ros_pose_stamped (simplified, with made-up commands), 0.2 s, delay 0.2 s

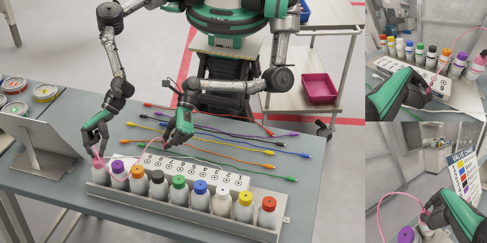R 726 -213 161, 59 32 -75, 49 -87 1, 1, tips 16 36 123, 16 59 125, 7 45 63, -10 43 56, -22 42 51. L 551 -58 86, 41 -48 -77, -77 -64 -1, 3, tips 15 -33 124, 16 -58 125, 6 -45 63, -10 -43 56, -22 -42 51. Base. Camera 1528 374 1072, -72 -27 -64, -33 94 -3
right_pose: {position: {x: 0.7259, y: -0.2134, z: 0.1611}, orientation: {x: -0.903, y: -0.241, z: -0.347, w: 0.085}}
right_gripper: {position: 0.0006}
right_thumb: {thumb_x: 0.0164, thumb_y: 0.0362, thumb_z: 0.1234}
right_index: {index_x: 0.0158, index_y: 0.0588, index_z: 0.1249}
right_middle: {middle_x: 0.0065, middle_y: 0.0449, middle_z: 0.0627}
right_ring: {ring_x: -0.0100, ring_y: 0.0429, ring_z: 0.0557}
right_little: {little_x: -0.0221, little_y: 0.0422, little_z: 0.0510}
left_pose: {position: {x: 0.5511, y: -0.0578, z: 0.0860}, orientation: {x: 0.852, y: -0.401, z: 0.306, w: 0.141}}
left_gripper: {position: 0.0032}
left_thumb: {thumb_x: 0.0155, thumb_y: -0.0335, thumb_z: 0.1239}
left_index: {index_x: 0.0157, index_y: -0.0582, index_z: 0.1255}
left_middle: {middle_x: 0.0062, middle_y: -0.0452, middle_z: 0.0628}
left_ring: {ring_x: -0.0100, ring_y: -0.0430, ring_z: 0.0557}
left_little: {little_x: -0.0219, little_y: -0.0419, little_z: 0.0511}
base: {forward: 0.0000, left: 0.0000, turn_left: 0.000}

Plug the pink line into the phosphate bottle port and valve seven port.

right_pose: {position: {x: 0.7254, y: -0.2122, z: 0.1523}, orientation: {x: -0.904, y: -0.241, z: -0.341, w: 0.087}}
right_gripper: {position: 0.0000}
right_thumb: {thumb_x: 0.0181, thumb_y: 0.0618, thumb_z: 0.1122}
right_index: {index_x: 0.0212, index_y: 0.0322, index_z: 0.1125}
right_ring: {ring_x: -0.0102, ring_y: 0.0427, ring_z: 0.0557}
right_little: {little_x: -0.0216, little_y: 0.0418, little_z: 0.0512}
left_pose: {position: {x: 0.5525, y: -0.0580, z: 0.0852}, orientation: {x: 0.852, y: -0.401, z: 0.306, w: 0.141}}
left_gripper: {position: 0.0000}
left_thumb: {thumb_x: 0.0156, thumb_y: -0.0405, thumb_z: 0.1219}
left_index: {index_x: 0.0171, index_y: -0.0503, index_z: 0.1234}
left_middle: {middle_x: 0.0061, middle_y: -0.0446, middle_z: 0.0635}
left_ring: {ring_x: -0.0102, ring_y: -0.0432, ring_z: 0.0556}
left_little: {little_x: -0.0214, little_y: -0.0415, little_z: 0.0514}
base: {forward: 0.0000, left: 0.0001, turn_left: 0.000}
